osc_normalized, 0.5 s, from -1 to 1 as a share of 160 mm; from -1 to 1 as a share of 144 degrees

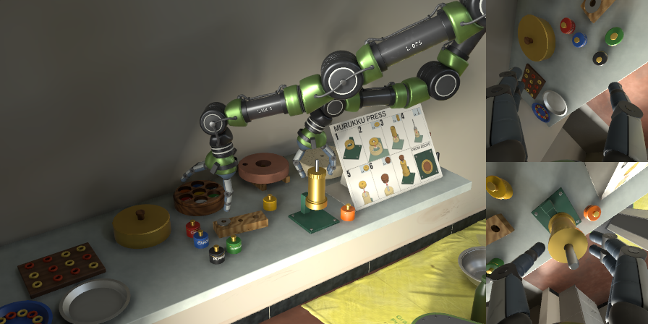R 533 155 190, -12 -7 -99, -86 -50 14, 68, tips 0 -43 146, 12 42 147, -12 42 146. L 732 484 240, 48 0 -88, -88 0 -48, 126, tips 0 75 145, 12 -74 147, -12 -74 147. Base. Camera -75 1693 1061, 44 -78 -45, -88 -48 -4

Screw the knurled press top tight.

[-0.002, -0.007, 0.000, 0.000, 0.000, -0.102, 0.39, 0.000, 0.039, 0.000, 0.000, -0.033, 0.000, 0.000, -0.033, 0.000, 0.000, 0.000, 0.000, 0.000, 0.000, 0.000, -1.00, 0.000, 0.000, 0.000, 0.000, 0.000, 0.000, 0.000, 0.000, 0.000, 0.000, 0.000, 0.000]
